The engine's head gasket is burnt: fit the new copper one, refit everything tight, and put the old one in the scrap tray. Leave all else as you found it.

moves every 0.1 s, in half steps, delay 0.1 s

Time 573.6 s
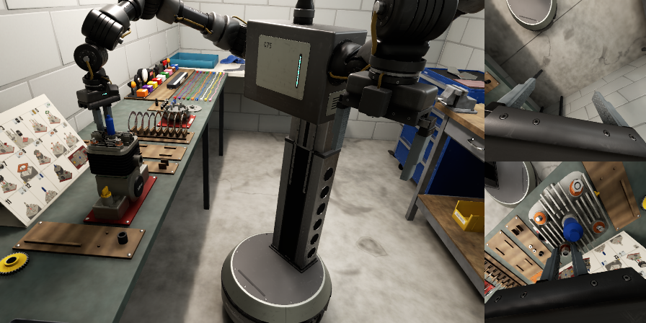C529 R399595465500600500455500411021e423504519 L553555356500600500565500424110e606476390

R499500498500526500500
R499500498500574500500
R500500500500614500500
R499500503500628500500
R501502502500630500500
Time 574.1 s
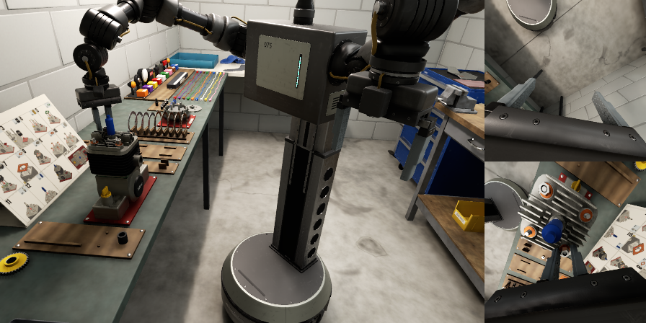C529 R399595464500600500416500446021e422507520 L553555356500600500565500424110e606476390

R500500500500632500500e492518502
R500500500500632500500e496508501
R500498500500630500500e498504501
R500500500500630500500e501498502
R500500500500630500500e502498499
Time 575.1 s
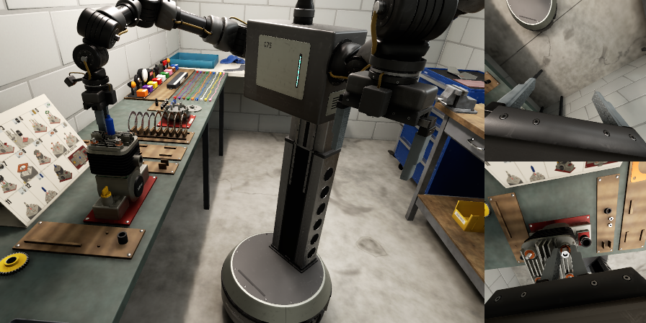C529 R399595464500600500510500599021e420511521 L553555356500600500565500424110e606476390

R500500500500632500500e502496499
R502498499500634500500e501498497
R502498499500632500500e500500500
R501500502499630498500e500498500
R501500502499632498500e500500500
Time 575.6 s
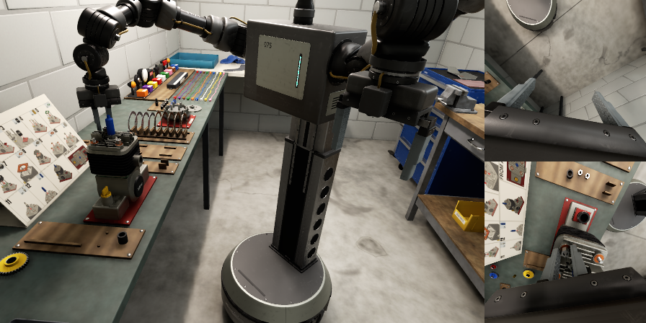C529 R399595464500600500594500535021e420511521 L553555356500600500565500424110e606476390

R498500501500632500500e500502500
R500500500500630500500e499502498
R500500500500624500500e500498500
R500500500500610500500
R500500500500578500479
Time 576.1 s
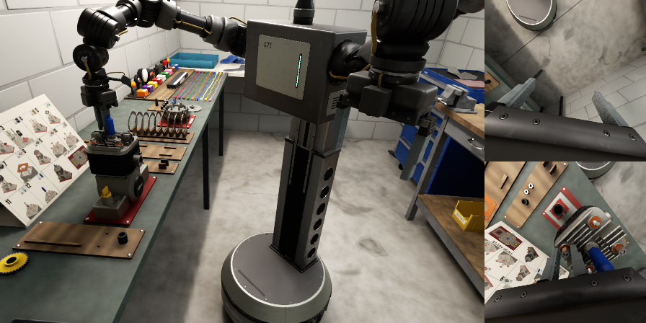C529 R399595464500600500574500433021e420511521 L553555356500600500565500424110e606476390

R501500502500540500500
hold
hold
R501500502500474500500e504490499
R500500500500426500500
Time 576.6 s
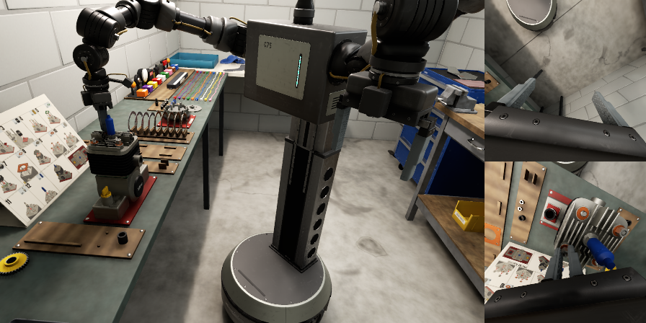C529 R399595464500600500558500419012e419512521 L553555356500600500565500424110e606476390

R500500500500388500500
R500500500500374500500e513472494
R501498502500372500500e509480495
R501498502500372500500
R499498503500372500500e502496499
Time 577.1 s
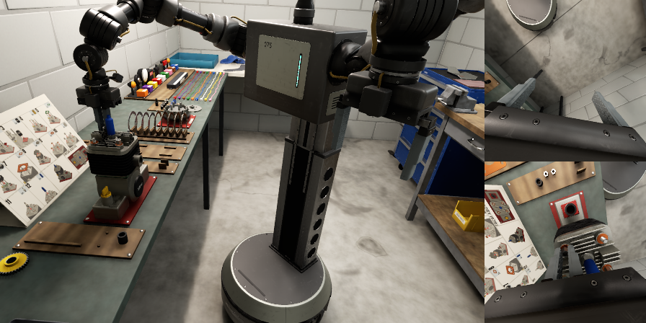C529 R399595464500600500600500496012e421507520 L553555356500600500565500424110e606476390

R499498503500372500500e500500500
R499498503500372500500
R499498503500372500500e501498502
R501498502500372500500e498504501
R500498500500372500500
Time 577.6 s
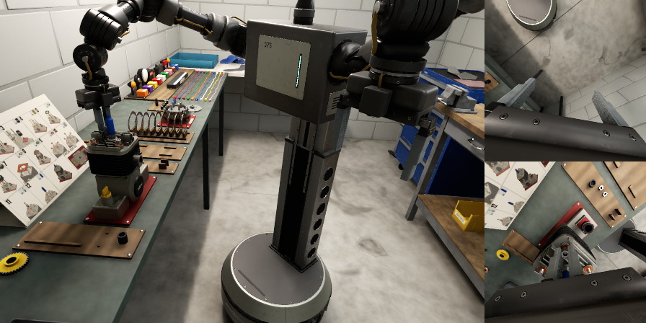C529 R399595464500600500549500587012e422506520 L553555356500600500565500424110e606476390

R500498500498374501500e501498502
R498498501498372501500e499502503
R499498503500370500500e497506503
R499498503500370500500
R499498503498372501500e500496500
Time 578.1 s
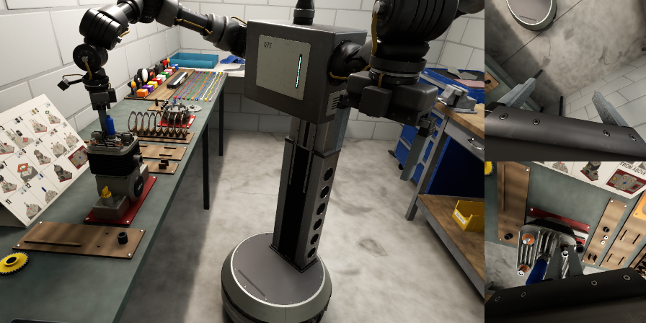C529 R399595464500600500446500584012e422507520 L553555356500600500565500424110e606476390

R501498502498374501500e500496500
R500498500500374500500e500500500
R500498500500372500500e499502503
R500498500500372500500e499504503
R501498502500372500500
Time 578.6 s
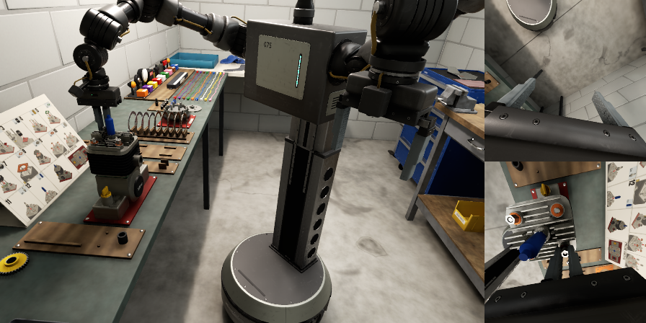C529 R399595464500600500402500480012e422507520 L553555356500600500565500424110e606476390

R501498502500372500500e501498502
R501498502500372500500
R501498502500398500500
R501498502500444500500
hold
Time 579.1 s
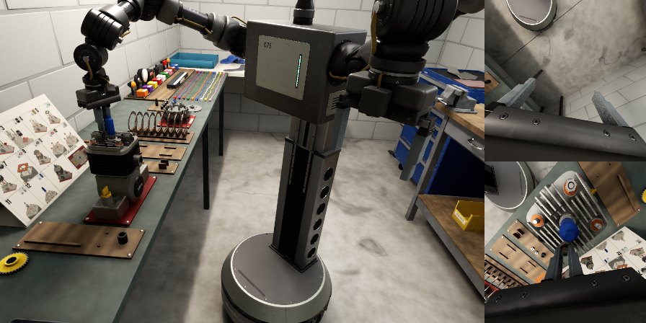C529 R399595464500600500452500412012e423505520 L553555356500600500565500424110e606476390

hold
hold
R501498502500500500510
R501498502500500500509
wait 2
R500500500
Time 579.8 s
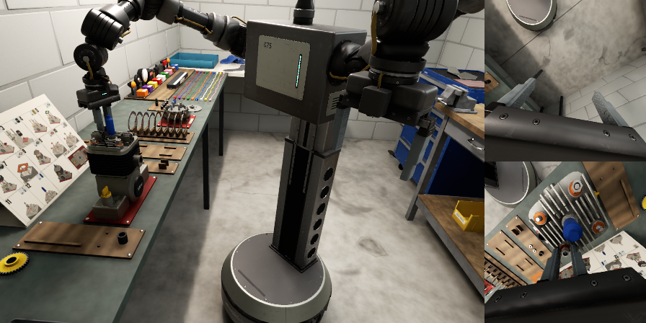C529 R399595464500600500455500411021e423505519 L553555356500600500565500424110e606476390

hold
R500502500500526500500
R500502500500574500500
R498500501500612500500
R500500500500628500500
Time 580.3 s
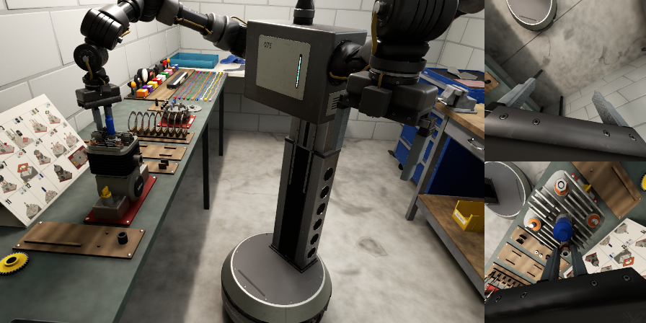C529 R399595464500600500429500429021e422506520 L553555356500600500565500424110e606476390

R500500500500630500500
R500500500500634500500e493514504
R500500500500632500500e499502503
R501500502500632500500e500498500
R503500501500630500500e500498500
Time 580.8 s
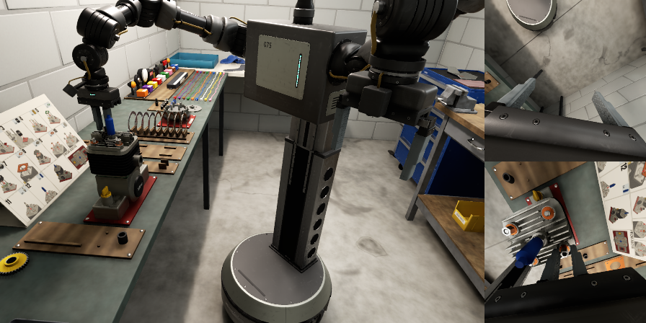C529 R398595464500600500405500533021e420511520 L553555356500600500565500424110e606476390

R500498500500632500500e500500500
R500498500500630500500e500500500
R500500500500632500500e500500500
R500500500500632500500e498504501
R500500500500632500500e500502500
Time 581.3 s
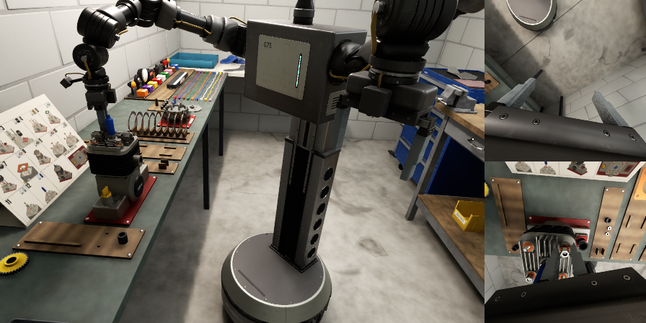C529 R399595464500600500488500599021e420511521 L553555356500600500565500424110e606476390

R501500502500630500500e500498500
R500500500500630500500e502496499
R500500500500630500500e499502498
R500500500500630500500e501500497
R500498500500632500500e500500500
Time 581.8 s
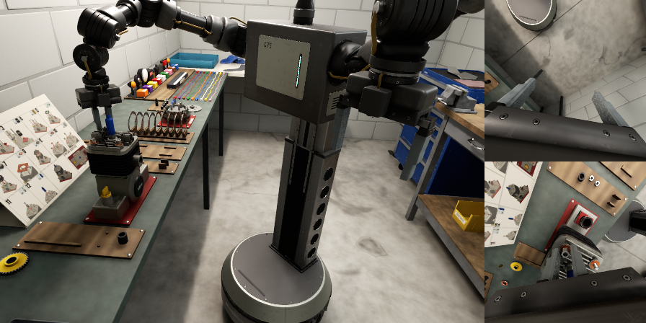C529 R399595464500600500584500554021e420511521 L553555356500600500565500424110e606476390

R501500502500632500500e500500500
R501500502499632498500e499500498
R501500502499630498500e499500498
R500498500500624500500e501498497
R500500500500608500500
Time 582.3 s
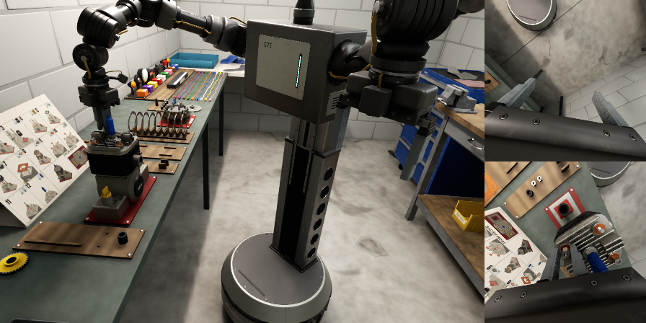C529 R399595464500600500580500440021e420511521 L553555356500600500565500424110e606476390

R500500500500578500479
R500500500500540500500
hold
hold
R501500502500474500500e504490499
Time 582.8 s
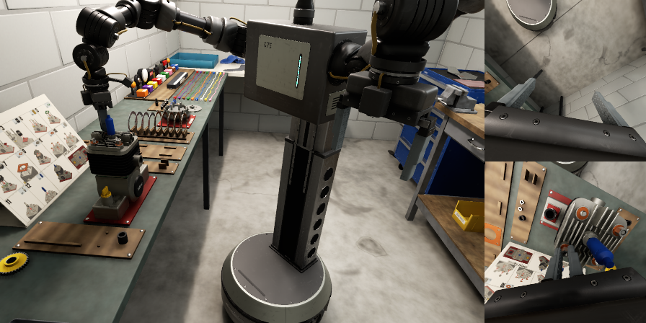C529 R399595464500600500554500416012e419512521 L553555356500600500565500424110e606476390

R501500502500428500500
R501500502500390500500
R501500502500374500500e511472496
R501500502500372500500
R501500502500374500500e506486498
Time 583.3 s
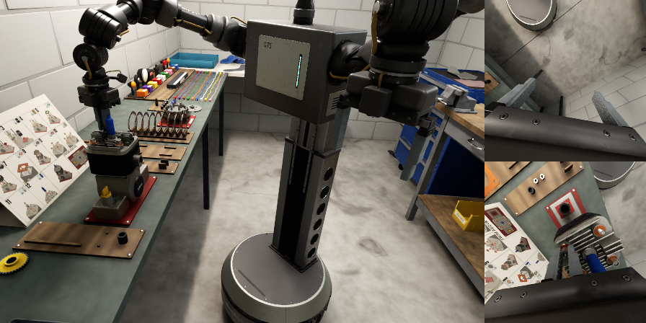C529 R399595464500600500597500474012e421508520 L553555356500600500565500424110e606476390

R501500502500374500500e500500500
R501500502500374500500e498504501
R499500503500372500500e500502500
R499500503500372500500e500500500
R499500503500374500500e498502501
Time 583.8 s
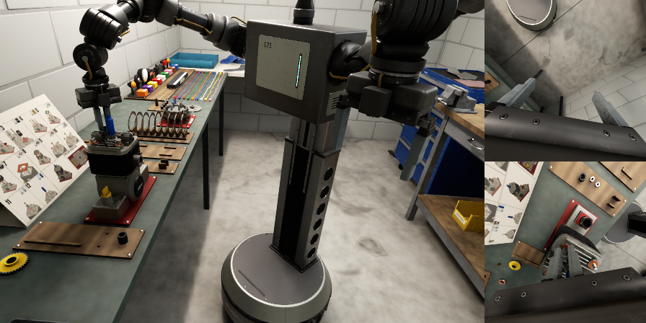C529 R399595464500600500568500573012e422507520 L553555356500600500565500424110e606476390

R499500503500372500500e498502501
R499500503500372500500
R498500501500372500500e501500502
R498500501500372500500
R498500501500374500500e499502503
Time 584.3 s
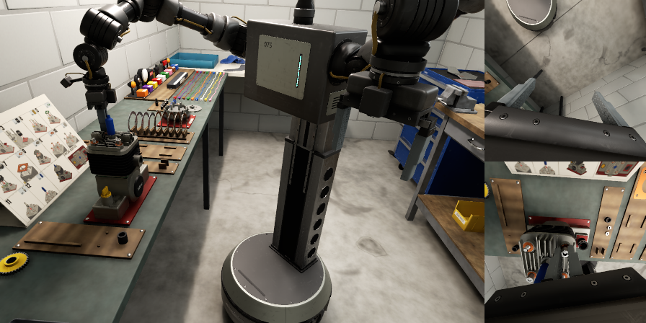C529 R399595464500600500467500594012e422506520 L553555356500600500565500424110e606476390

R498500501500374500500e499502503
R499498503500374500500e499502503
R499496503500374500500e501498502
R499496503500372500500e500500500
R500494500500370500500
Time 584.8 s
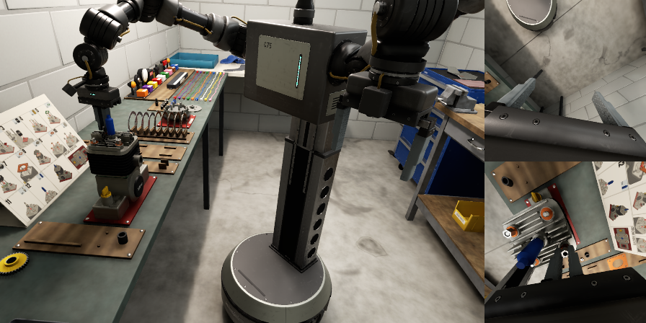C529 R399595464500600500401500516012e422507520 L553556355500600500565500424110e606476390

R500494500500372500500e504492499
R500492500500400500500
R501492502500444500500
R501496502
hold
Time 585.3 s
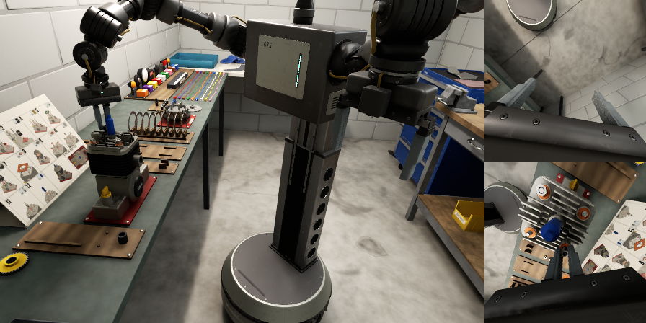C529 R399594464500600500419500441012e423505520 L553555356500600500565500424110e606476390

hold
R500484500
R501466504500506500500
R507450523500532500500
R516450549500564500500
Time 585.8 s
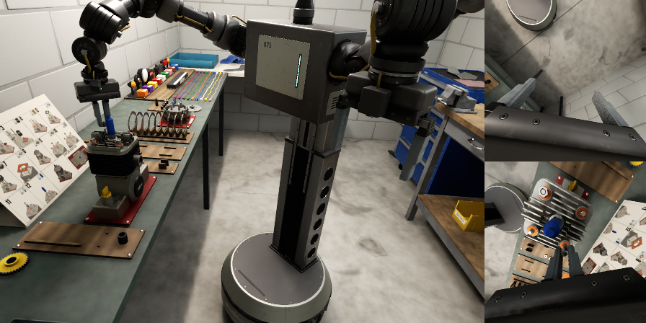C529 R399589466500600500415500448012e423502522 L553556355500600500565500424110e606476390

R526464580500588500500
R532484603499598498500
R534498617499604498500e476492626
R537506618499604498500e485496621
R540516615502604499500e487510616
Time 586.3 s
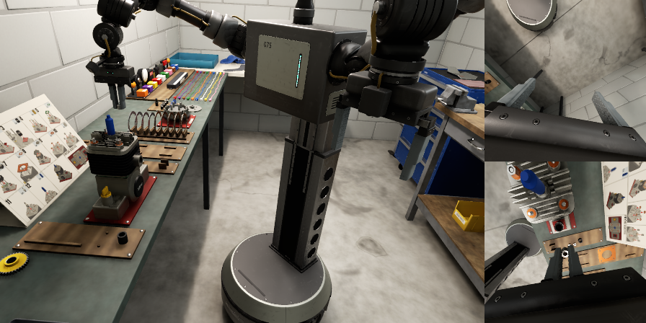C529 R405584487500600499402500518012e417500543 L553555356500600500565500424110e606476390

R537532608502604499500e484532606
R530562591501606497500e484548585
R524588572501606497500e482560561
R515608546501606497500e480570528
R507614521500602500500e479572507
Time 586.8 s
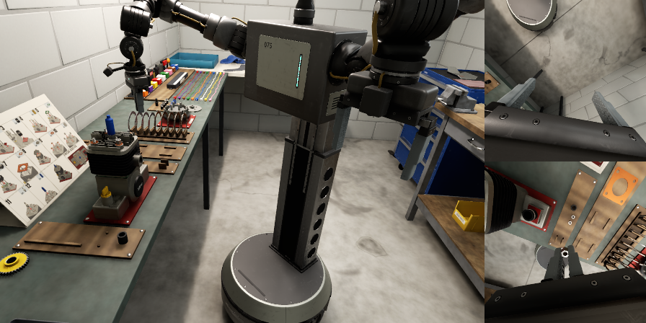C529 R413600510500600500460500592012e413511568 L553555356500600500565500424110e606476390

R502620508500588500500e479582492
R501622502501566502500e480586485
R500620500500538500500e484582484
R500620500e489578480
R500614500e492570482
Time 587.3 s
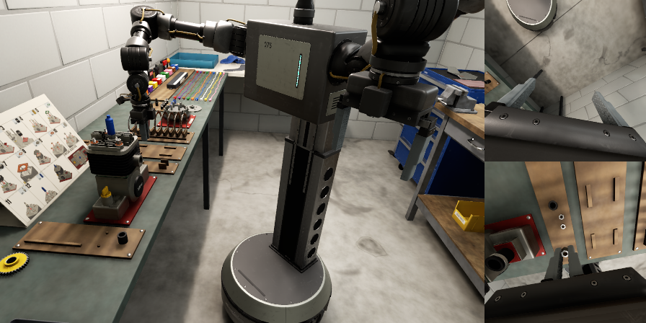C529 R413627511501600501507499600012e409527565 L553555356500600500565500424110e606476390

R500608500e494566477
R500586500
R500562500
R500538500
R500526500
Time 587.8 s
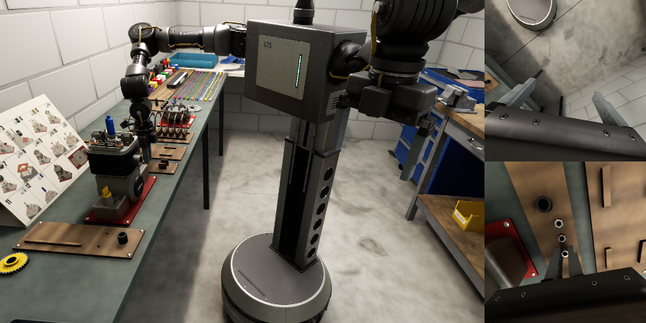C529 R413649511501600500507500600012e408542560 L553555356500600500565500424110e606476390

hold
R500504500
hold
hold
R500504500500500500510
hold
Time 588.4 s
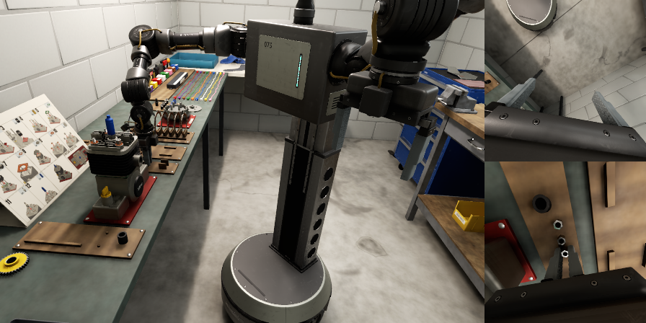C529 R413651511500600500507500600012e408544559 L553555356500600500565500424110e606476390

hold
hold
R500488500
R500470500
R500444500
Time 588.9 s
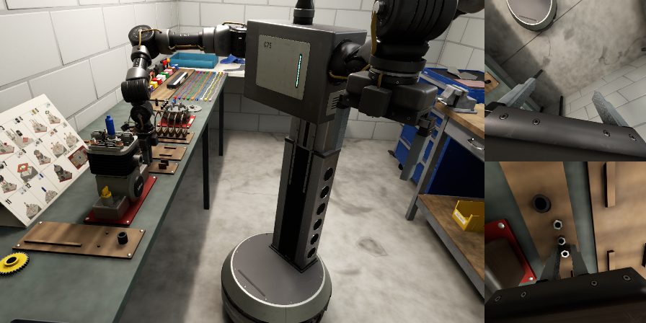C529 R413651511500600500507500600022e408544560 L553555356500600500565500424110e606476390

R500420500
R500398500e502434520
R500386500e506424517
R500382500500512500500
R500382500500532500500
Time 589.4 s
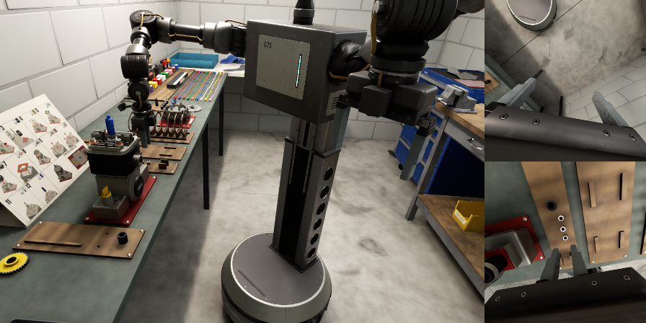C529 R413625511500600500509500600022e409528565 L553555356500600500565500424110e606476390

R500380500500550500500
R500382500502560499500e517422513
R501380497502562499500e523408507
R500380494502562499500e530402501
R503384482502562499500e531410492
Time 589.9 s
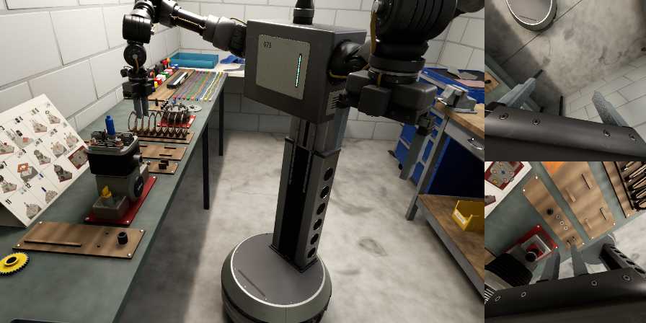C529 R413599511500600500549501587022e412513569 L553555356500600500565500424110e606476390

R502390461501562497500e534408470
R502410436499562498500e529424442
R500432410500562500500
R503460392502562499500
R503480381502562499500e518480382
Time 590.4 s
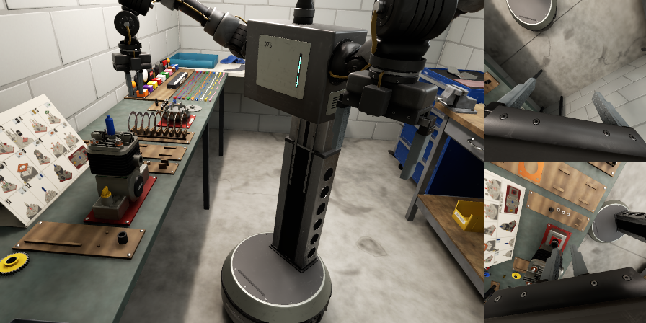C529 R414575494500600500589500545022e420492554 L553555356500600500565500424110e606476390

R503494379500560500500e525484383
R503498379498560501500e527496384
R503500381498562501500e525512384
R504502383500562500500e529522383
R502508384500562500500e535530381
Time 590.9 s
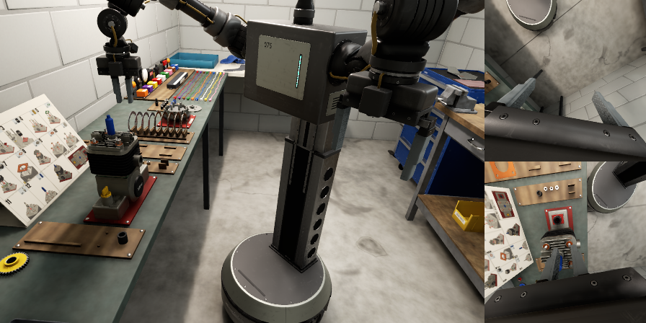C529 R415574467500600500600500499022e425491530 L553555356500600500565500424110e606476390

R503522386498560501500e541534386
R503548406499560503500e534542405
R500576441499558503500e509558438
R498588475498546501500e486564471
R496578495498526501500e480552492
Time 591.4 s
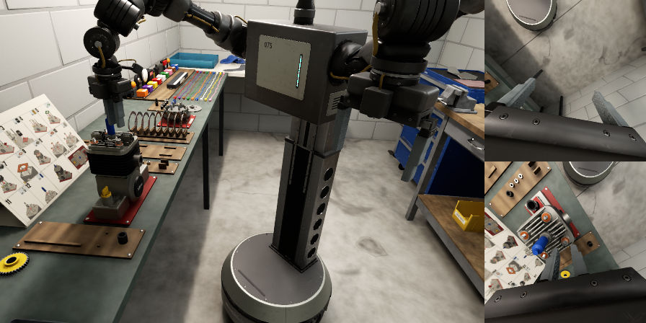C529 R416585445500600501587500450022e433501505 L553556355500600500565500424110e606476390

R497558503
R499540503500502500500
R503524501
hold
hold
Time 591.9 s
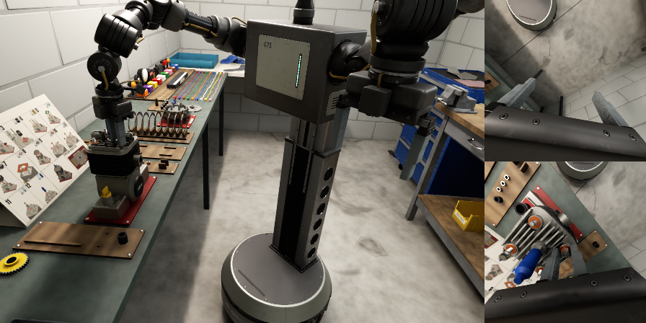C529 R416597445500600500583500444022e430510503 L553555356500600500565500424110e606476390

hold
hold
hold
R500498500
R498496501500500500478
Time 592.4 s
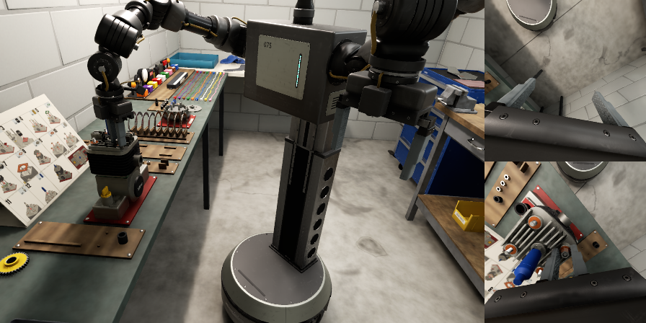C529 R416597445500600500583500444022e430510503 L553555356500600500565500424110e606476390

hold
hold
R501500502
R501500502500492500500
R501500502500454500500
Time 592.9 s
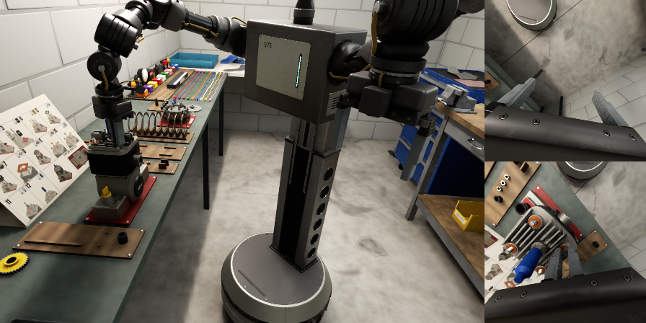C529 R415596445500600500583500444012e430510504 L553555356500600500565500424110e606476390

R501500502500410500500
R501500502500384500500
R501500502500378500500e504490501
R501500502500378500500e501498502
R499500503500380500500e499500503
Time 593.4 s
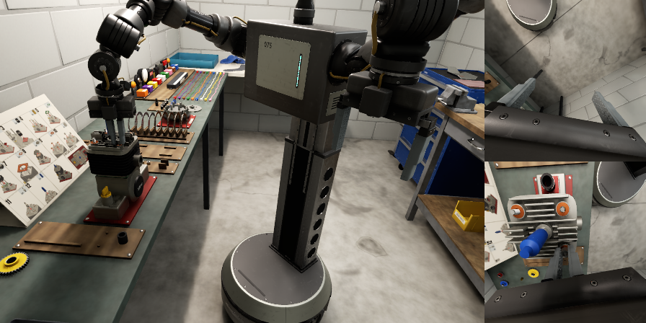C529 R416596445500600500598500521012e432507503 L553555356500600500565500424110e606476390

R499500503500378500500e498502501
R499500503500378500500
R499500503500378500500e502496499
R498500501500378500500e500502500
R498500501500378500500e498504501
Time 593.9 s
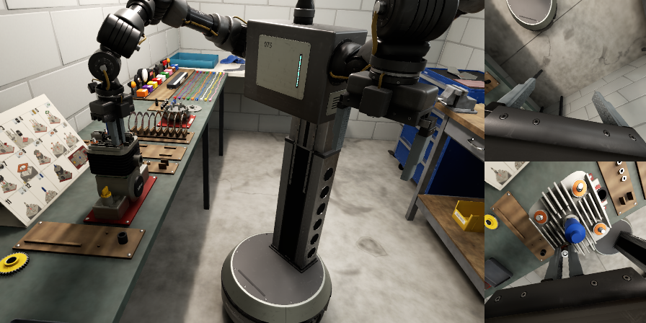C529 R416596445500600500532500595012e432506503 L553555356500600500565500424110e606476390

R498500501500376500500e500500500
R498500501500378500500e500500500
R498500501500378500500e499500503
R498500501500378500500e499500503
R498500501500378500500e500500500
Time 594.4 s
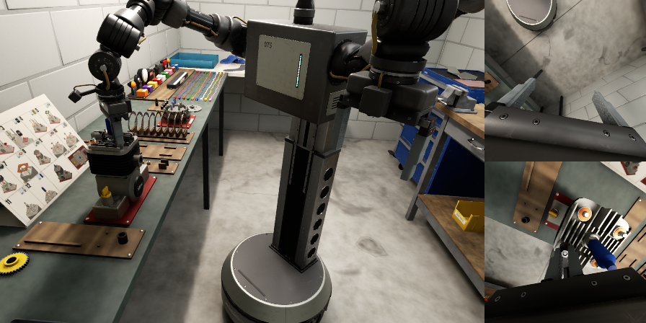C529 R416596445500600500434500575012e432507503 L553555356500600500565500424110e606476390

R498500501500378500500e500500500
R498500501500378500500e500500500
R500500500500378500500
R500500500500378500500e502496499
R500500500500378500500e500502500
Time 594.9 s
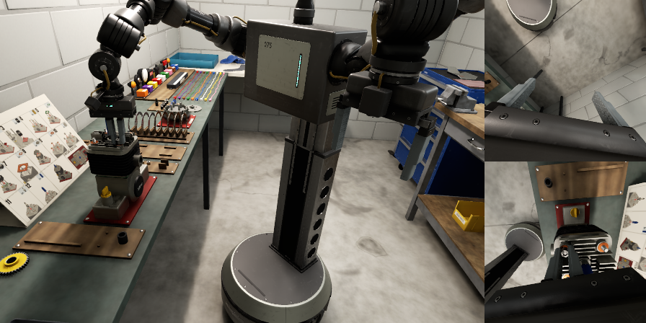C529 R415596445500600500402500481012e432506503 L553555356500600500565500424110e606476390

R500500500500380500500e497506499
R500500500500378500500
R500500500500386500500
R500500500500422500500
hold
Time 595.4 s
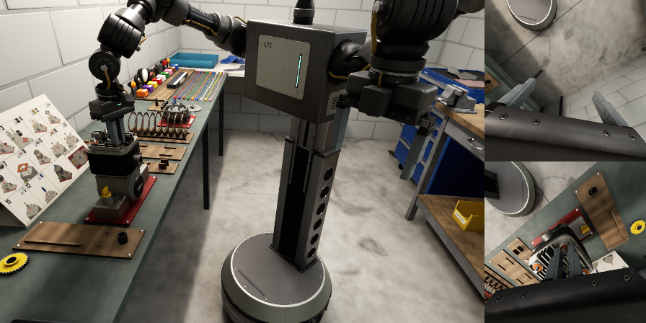C529 R415596445500600500463500407012e433505503 L553555356500600500565500424110e606476390

hold
hold
R500500500500500500500
R500500500500500500510
R500500500500500500509
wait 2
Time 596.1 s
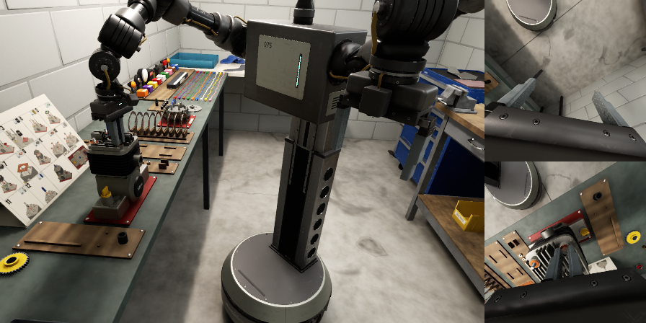C529 R415596445500600500469500405014e433504503 L553555356500600500565500424110e606476390

hold
hold
R500500500500526500500
R500500500500574500500
R500500500500614500500
R501500502500630500500
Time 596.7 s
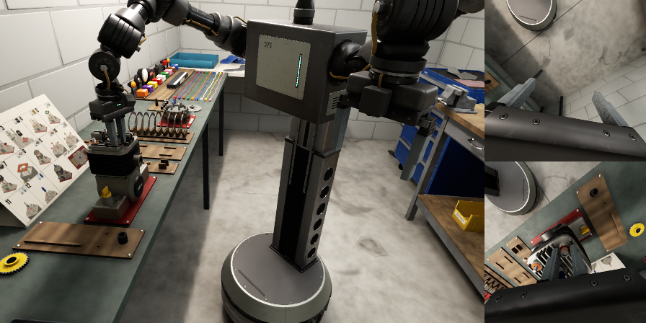C529 R415596445500600500450500413021e433505503 L553555356500600500565500424110e606476390

R499500503500632500500
R501500502500632500500
R500500500500630500500e494516500
R500500500500630500500e498506501
R500498500500632500500e502498499
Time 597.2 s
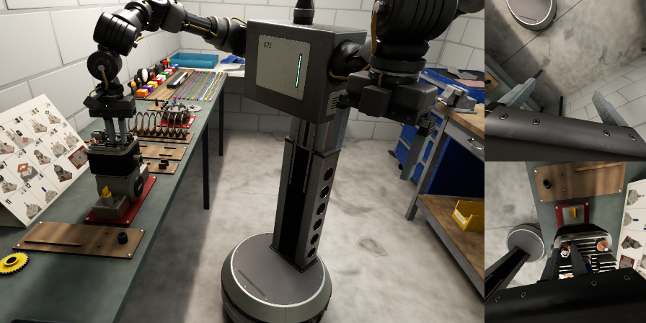C529 R415596445500600500400500506021e429512504 L553555356500600500565500424110e606476390

R500498500500632500500e502496499
R500500500500632500500e502496499
R500500500500632500500e500500500
R501500502500632500500e500500500
R500500500500632500500e500500500
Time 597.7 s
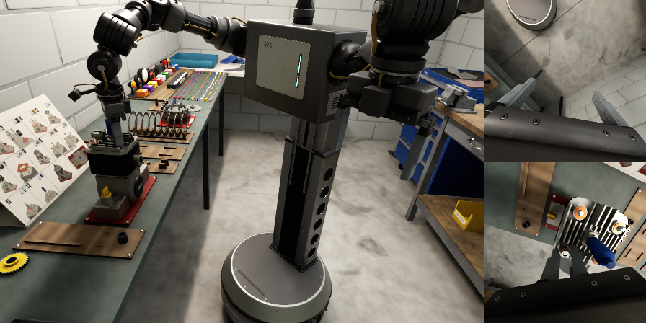C529 R415596445500600500472500596021e429511504 L553555356500600500565500424110e606476390

R500500500500632500500e498504501
R500500500500632500500e500502500
R501500502500630500500e500498500
R501500502500630500500e502496499
R500498500500630500500e500500500
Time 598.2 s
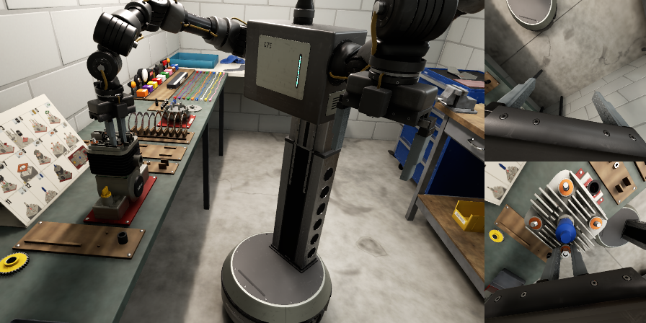C529 R415596445500600500567500574021e429512504 L553555356500600500565500424110e606476390

R500500500500630500500e500502500
R500500500500632500500e500500500
R501502502500634500500e500500500
R500500500499624498500e500498500
R500498500499608498500
